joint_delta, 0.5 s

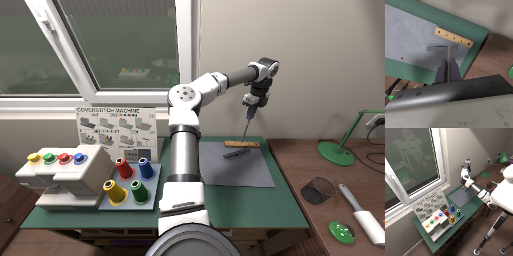R joints -10 108 93 71 72 93 88, 788 -277 255, 0 -1 -100, 51 -86 1, 9. Torso joints 621. Base. Head 0 42. Camera 254 0 659, 74 0 -67, 0 -100 0

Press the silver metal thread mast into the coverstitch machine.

R291530443683467502388491 B500500500
